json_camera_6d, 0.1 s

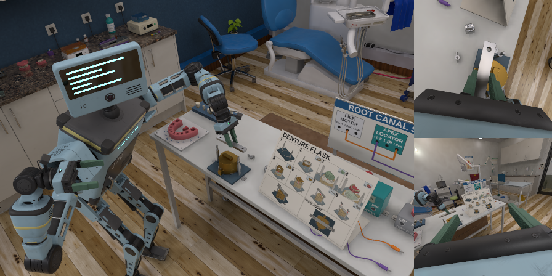R -347 112 1057, 99 -10 10, 13 48 -87, 110. L 120 23 1562, 33 87 37, -68 49 -54, 26. Base. Camera 1969, -9 -79 -61
{"right": {"position": [-0.347, 0.112, 1.057], "rotation": [-0.042, -0.872, -0.488, 0.132, 0.479, -0.868], "gripper": 0.110}, "left": {"position": [0.120, 0.023, 1.562], "rotation": [0.649, 0.069, -0.758, -0.683, 0.491, -0.541], "gripper": 0.026}, "base": [0.000, 0.000, 0.000]}

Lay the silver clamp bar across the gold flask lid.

{"right": {"position": [-0.347, 0.111, 1.057], "rotation": [-0.043, -0.872, -0.488, 0.133, 0.479, -0.868], "gripper": 0.110}, "left": {"position": [0.118, 0.027, 1.555], "rotation": [0.623, 0.085, -0.778, -0.711, 0.477, -0.517], "gripper": 0.000}, "base": [0.000, 0.000, 0.000]}
